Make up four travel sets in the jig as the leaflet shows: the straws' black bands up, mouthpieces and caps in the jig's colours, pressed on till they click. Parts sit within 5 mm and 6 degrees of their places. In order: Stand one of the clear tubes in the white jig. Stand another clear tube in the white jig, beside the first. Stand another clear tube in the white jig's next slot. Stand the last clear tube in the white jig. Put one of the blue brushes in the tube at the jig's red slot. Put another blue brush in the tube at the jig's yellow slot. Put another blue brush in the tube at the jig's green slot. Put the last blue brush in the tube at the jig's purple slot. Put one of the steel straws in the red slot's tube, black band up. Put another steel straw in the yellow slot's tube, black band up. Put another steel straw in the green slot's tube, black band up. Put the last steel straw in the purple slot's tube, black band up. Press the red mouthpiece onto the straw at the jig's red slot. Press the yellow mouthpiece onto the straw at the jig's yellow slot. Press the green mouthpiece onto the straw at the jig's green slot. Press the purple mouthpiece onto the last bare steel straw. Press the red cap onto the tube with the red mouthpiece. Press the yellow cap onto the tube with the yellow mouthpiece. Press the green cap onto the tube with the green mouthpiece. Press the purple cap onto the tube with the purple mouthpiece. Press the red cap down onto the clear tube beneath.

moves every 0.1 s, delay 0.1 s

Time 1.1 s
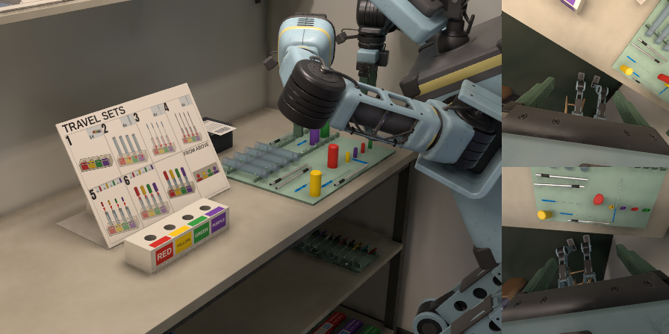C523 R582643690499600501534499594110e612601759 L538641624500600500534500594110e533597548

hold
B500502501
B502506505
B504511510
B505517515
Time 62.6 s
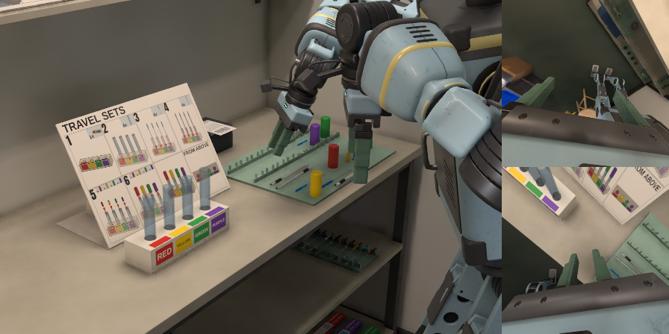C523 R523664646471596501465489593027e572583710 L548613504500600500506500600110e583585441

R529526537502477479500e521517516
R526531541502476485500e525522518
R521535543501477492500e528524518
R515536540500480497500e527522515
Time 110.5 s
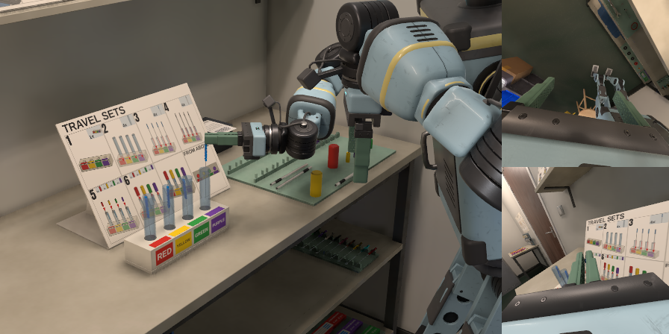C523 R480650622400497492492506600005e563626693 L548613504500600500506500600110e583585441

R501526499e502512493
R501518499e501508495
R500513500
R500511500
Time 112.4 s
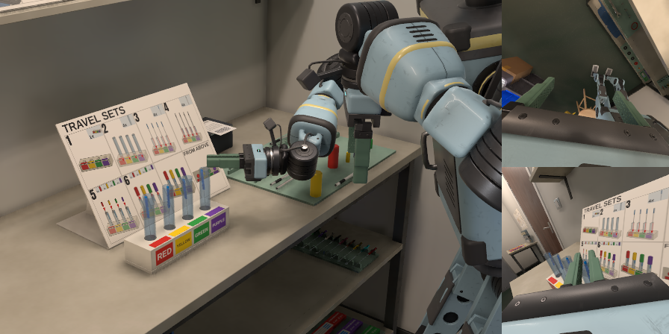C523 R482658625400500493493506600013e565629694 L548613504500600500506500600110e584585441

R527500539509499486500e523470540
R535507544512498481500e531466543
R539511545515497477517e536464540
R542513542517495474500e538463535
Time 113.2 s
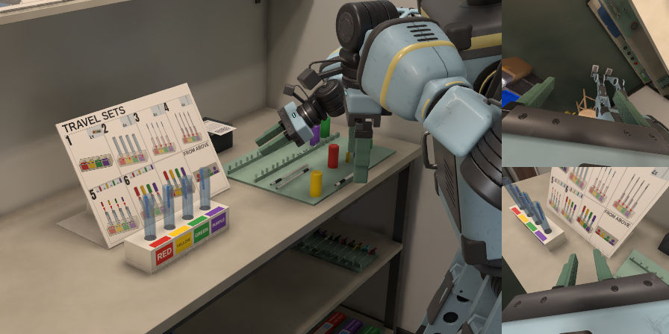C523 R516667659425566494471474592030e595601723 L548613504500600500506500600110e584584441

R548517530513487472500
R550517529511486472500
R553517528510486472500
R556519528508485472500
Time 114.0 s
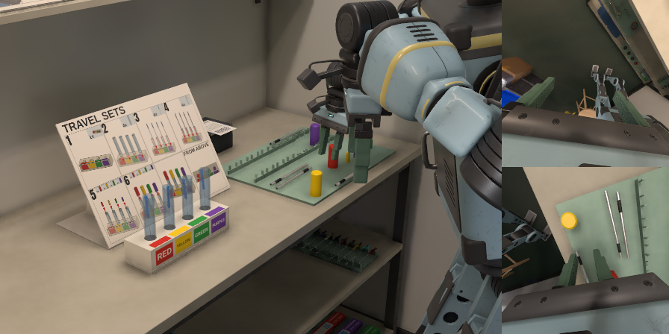C523 R562684683492600498423495564030e621598727 L548613504500600500506500600110e584584441

R522516509501495492500
R510509505501498496500
hold
R500500500
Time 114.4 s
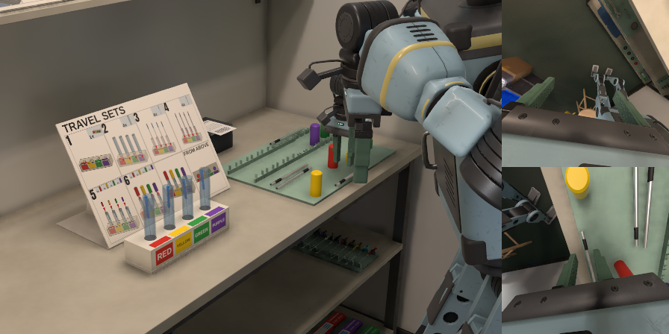C523 R568688685500600499420500560030e622598727 L548613504500600500506500600110e584584441

hold
hold
R497507496500500500494
R494515492
R492520490
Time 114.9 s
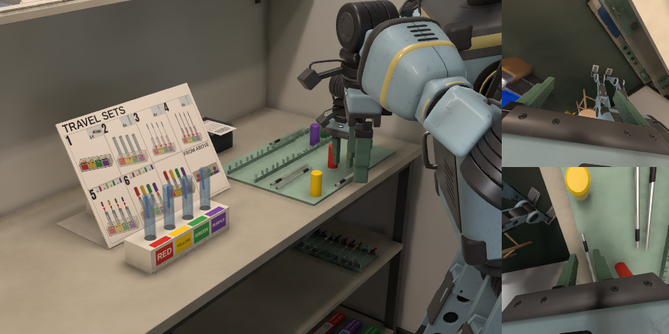C523 R566692684500600499420500560024e618599727 L548613504500600500506500600110e584584441

R492521490
R495520493
R498517498
R500513500
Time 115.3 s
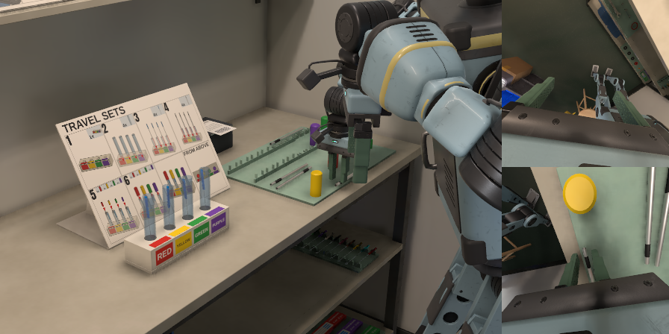C523 R564700681500600499420500561024e608601726 L548613504500600500506500600110e584584441

R500508500
R500504500
hold
hold
R500501500500500500482
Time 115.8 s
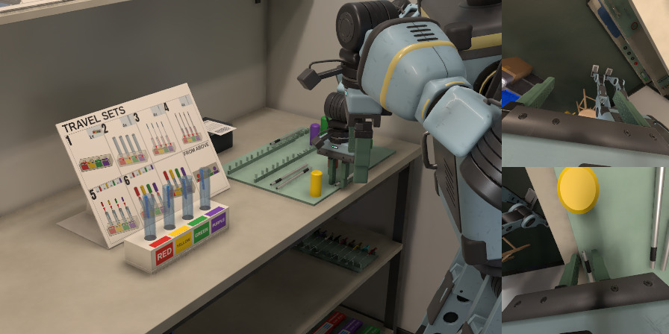C523 R564702681500600499420500561024e607602726 L548613504500600500506500600110e584584441

hold
hold
hold
hold
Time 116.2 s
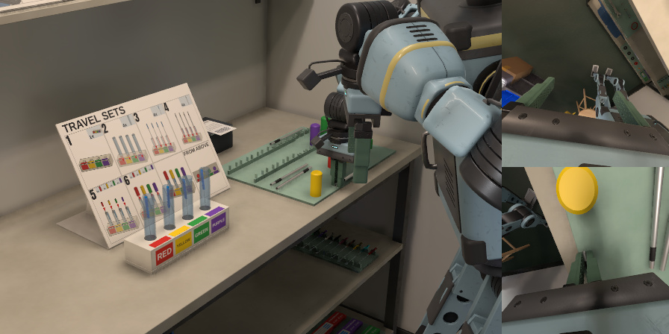C523 R564702681499600500421500561007e607602726 L548613504500600500506500600110e584584441

hold
R499492498
R496482496499501500500
R485472490499506501500
R473466483500511502500
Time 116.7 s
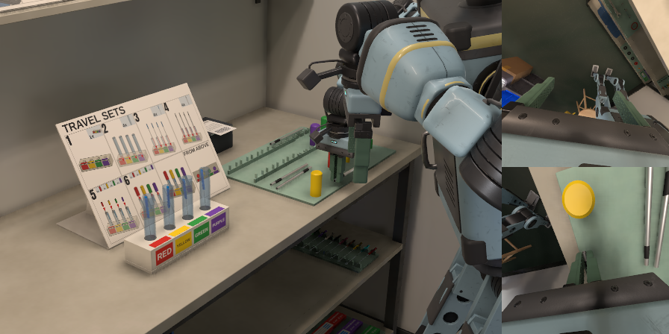C523 R561695679499600498423500564007e608600726 L548613504500600500506500600110e584584441

R464463477500516504500
R460464474499520506500
R457465472497523508500
R457466470496524510500
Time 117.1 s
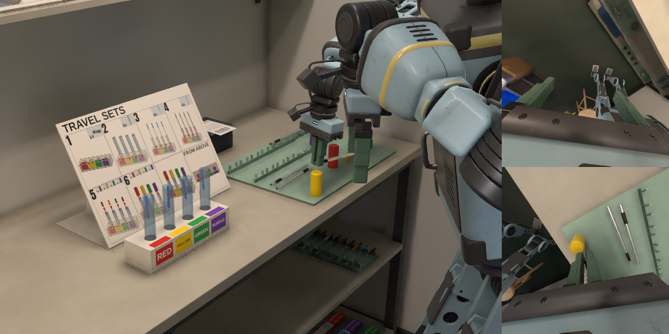C523 R544679667490599498445496583007e597598723 L548613504500600500506500600110e584584441

R456468469496525511500
R456469469495524511500e465492486
R454470467494521512500e465491484
R455471467494518512500e466493481
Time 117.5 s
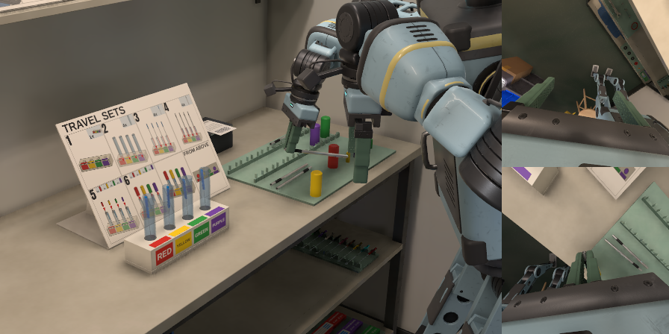C523 R524665653472596497478496598007e582595717 L548613504500600500506500600110e583585441

R455471466494513513500e467493479
R455474466496507513500
R454474464497503513500
R455473463498501513500
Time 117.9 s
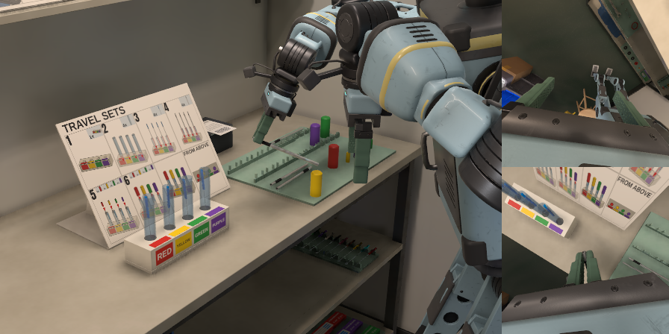C523 R504652638454589496492501600007e567592707 L548613504500600500506500600110e583585441

R456475463499500512500
R455477463499500512500e471493466
R456478462499500512500
R457478461500500511500
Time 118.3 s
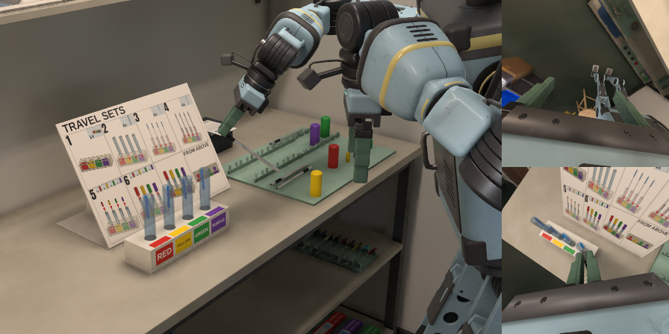C523 R485641621439579495492501600007e554590692 L548613504500600500506500600110e584584441

R459481461500500509500
R463482463499499508500
R473486472500499505500e486495470
R483491482500500503500e491494479
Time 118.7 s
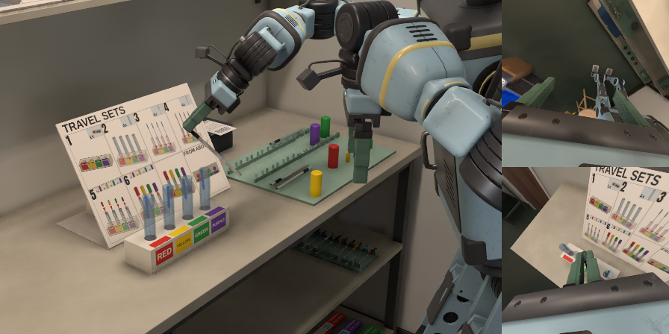C523 R469633605431572494492500600007e545589675 L548613504500600500506500600110e584584441

R491495491
hold
hold
hold
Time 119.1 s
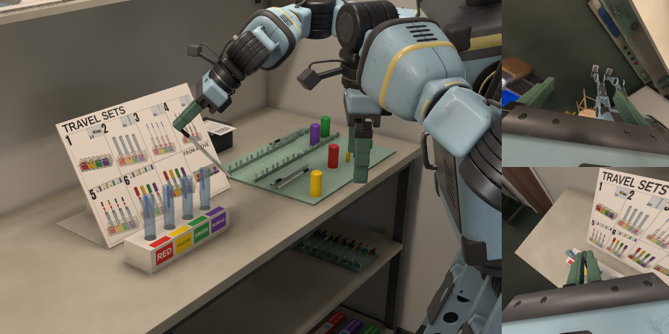C523 R467632603430571494492500600007e544588673 L548613504500600500506500600110e583585441

hold
hold
R500500500
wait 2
R497495496500500504500
R494489492500500508500
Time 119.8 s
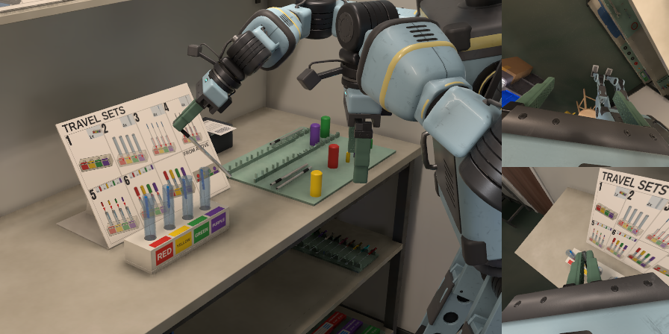C523 R466631603428569494492500600007e544588672 L548613504500600500506500600110e584585441

R492483488499500513500
R491478486498500519500
R488476483498500525500
R484476480498500529500
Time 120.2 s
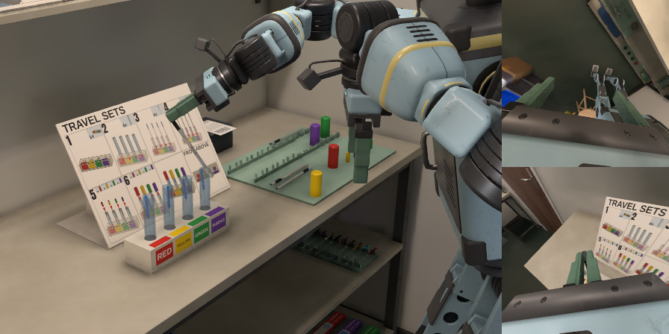C523 R462622597412546493492500600007e543590670 L548613504500600500506500600110e584585441

R482480478498500530500e494515480
R482486478498500528500
R484493479498500522500
R487502483499500516500
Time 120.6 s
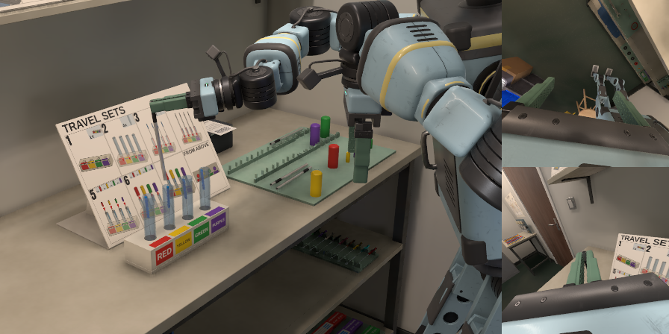C523 R454616587401509492492500600007e540598660 L548613504500600500506500600110e584584441

R493507491500500509500
R498512497500500504500
R499514499
R500514500e500505497
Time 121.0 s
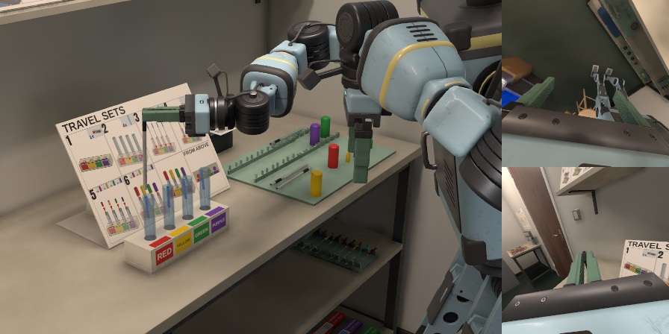C523 R452620584400500492492500600007e540604656 L548613504500600500506500600110e584584441

R499513499
R499513498
R499514497
R497512498
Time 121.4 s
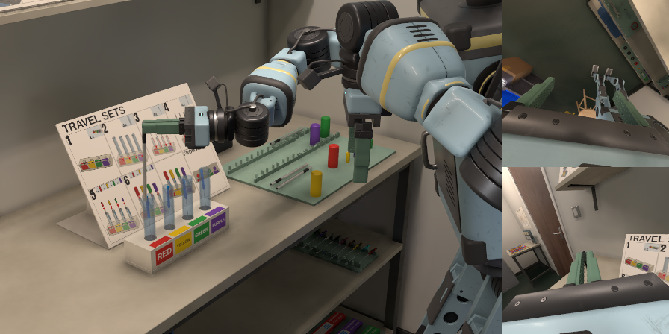C523 R452626583400500492492499600007e540606654 L548613504500600500506500600110e584584441

R497512499
R497513501
R498513502
R499513502e500504499
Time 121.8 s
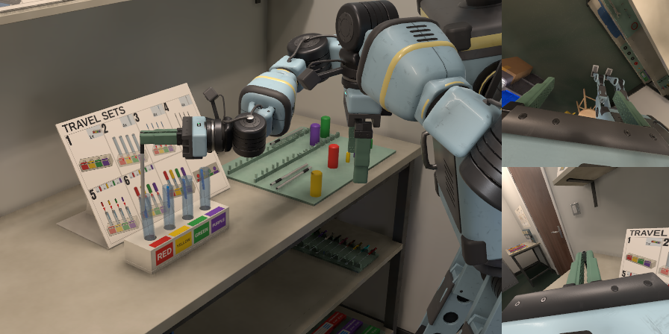C523 R450632584400500492492499600007e541610652 L548613504500600500506500600110e584584441

R499513502
R500513501
R501514501
R501517501
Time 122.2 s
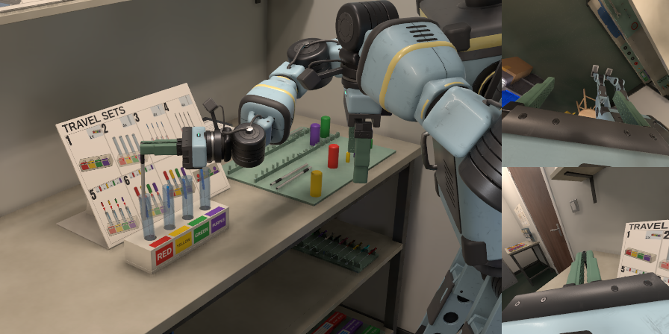C523 R450638584400500492492499600007e541613652 L548613504500600500506500600110e583585441

R501522500
R501526500e503513493
R500529500e504514491
R500528500e505515491
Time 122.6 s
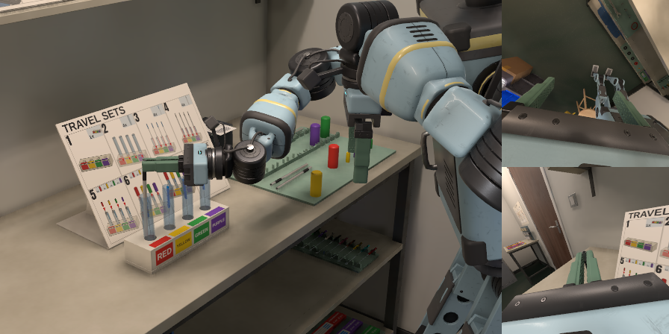C523 R450649585400500492492499600007e543619649 L548613504500600500506500600110e583585441

R501524500e504513492
R501518500
R500513500
R500510500
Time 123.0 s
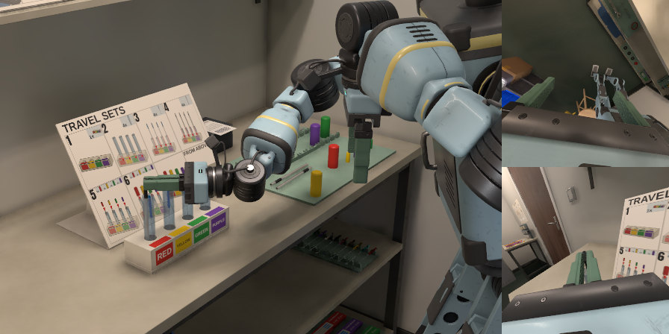C523 R450657584400500492492499600007e544624646 L548613504500600500506500600110e583585441

R500506500
hold
hold
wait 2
R500500500500500500523
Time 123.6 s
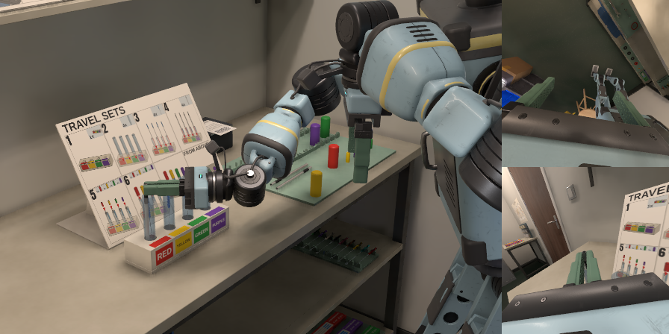C523 R450659584400500492492499600007e545625645 L548613504500600500506500600110e583585441

hold
hold
hold
hold
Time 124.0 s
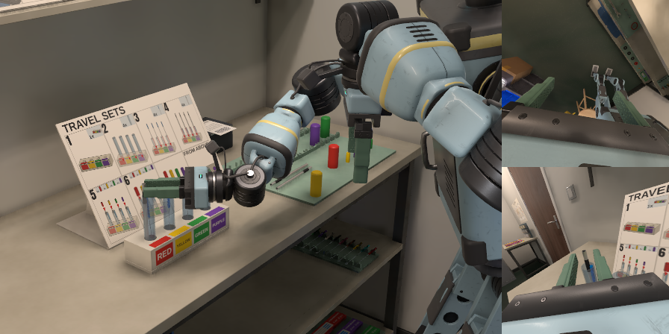C523 R450659584400500492492499600030e545625645 L548613504500600500506500600110e583585441

hold
hold
hold
hold
R506492501
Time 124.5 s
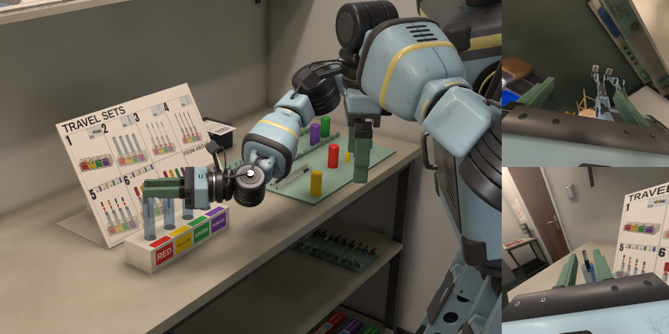C523 R450659584400500492492499600030e545625645 L548613504500600500506500600110e583585441

R512485503500500499500
R517482510500500498500
R521484520500500495500e498482535
R523490536501500489500e502477549
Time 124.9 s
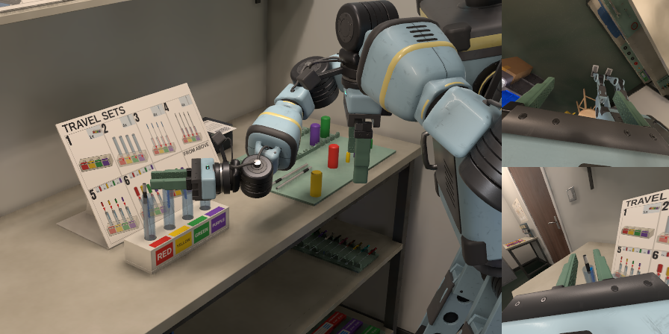C523 R457653587400502492492500600030e544620657 L548613504500600500506500600110e584585441

R523496550502500483500e508474559
R524502558502500479500e514470562
R525505559502500475500e519466558
R525507559502500472500e522463552
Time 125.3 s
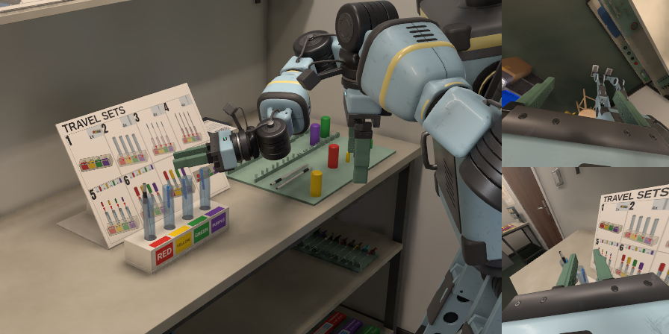C523 R467652610405529493492499600030e549607682 L548613504500600500506500600110e584585441

R525509559503500471500e525461546
R526511557505498470500e525462537
R525509554506497470500e524463529
R525510553506495471500e522469523
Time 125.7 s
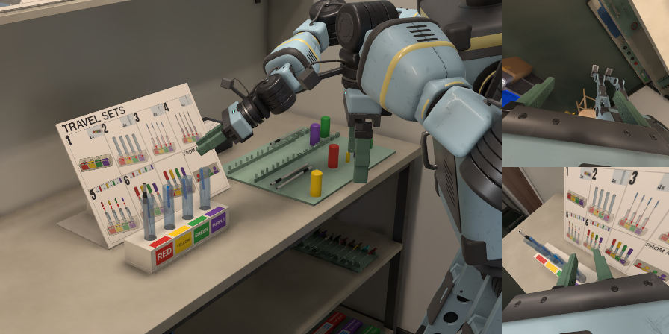C523 R479656635426567494490497599030e560591699 L548613504500600500506500600110e584584441

R525510553506494472500e520475518
R525510554507493472500
R525509556507491472500
R527511558505489473500
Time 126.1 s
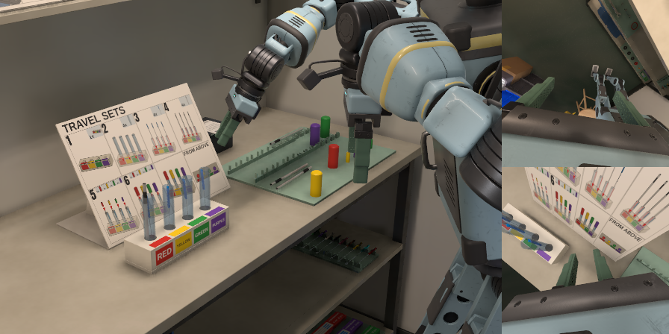C523 R490660658460591497478494597030e568583706 L548613504500600500506500600110e584584441

R527511560504488475500
R526511560504487479500e512505510
R524511559503486485500e513505510
R523512559502487490500e517507513
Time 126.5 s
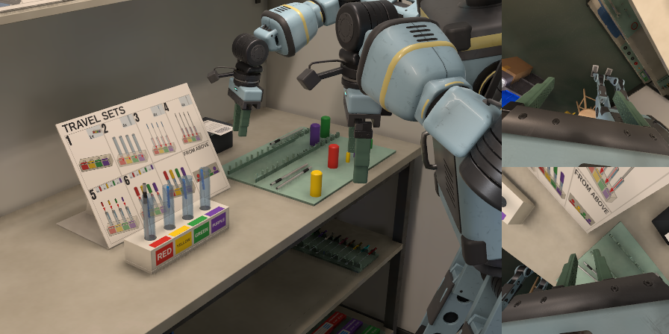C523 R501665684493600498458498591030e574586712 L548613504500600500506500600110e584585441

R521513559501487495500e522510515
R520515559500487498500e524511515
R519513559500487500500e522508513
R520516558501487500500e519509510
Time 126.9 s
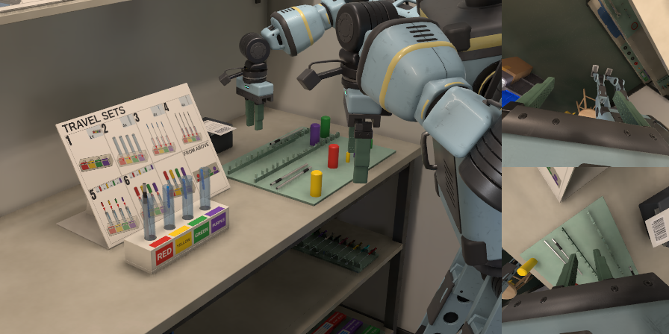C523 R510670710499600498441501580030e584590718 L548613504500600500506500600110e584585441

R519516557501488500500e515511508
R518516557500489500500e511510505
R519519557500490500500e505512502
R517518556500491501500e500513500
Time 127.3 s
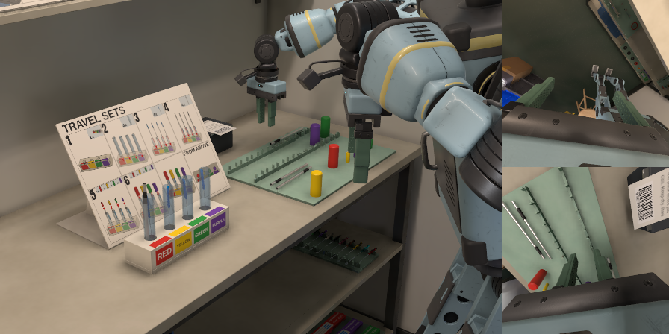C523 R519678736500600498427501569030e588595720 L548613504500600500506500600110e584585441

R517520553501492500500
R515521544501495500500
R508514531
R505509518501499500500
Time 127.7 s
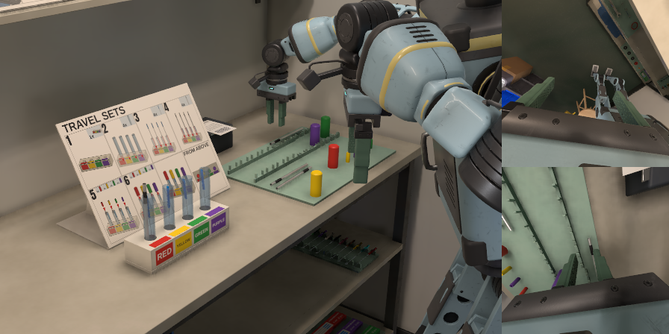C523 R525686757499600499421500562030e585603718 L548613504500600500506500600110e583585441

R502504506
R500501501
hold
hold
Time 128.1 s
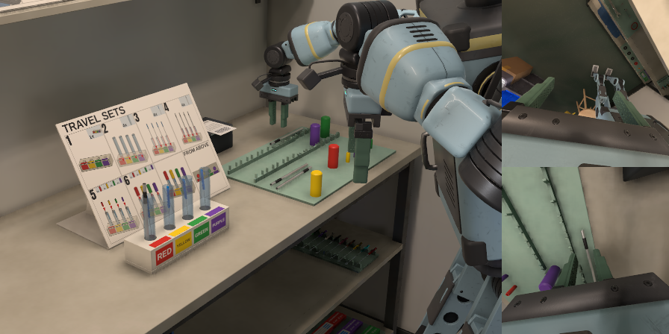C523 R526688760499600500421499561030e584604717 L548613504500600500506500600110e583585441

hold
R496507496500500500494
R493514492
R491519489
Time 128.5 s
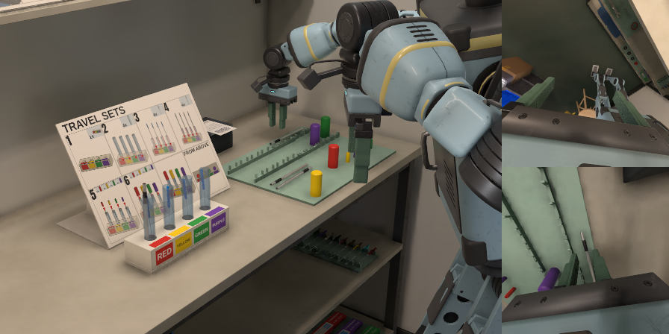C523 R524691758499600500421499561024e582606716 L548613504500600500506500600110e583585441

R492521490
R495521493
R498518498
R499513500
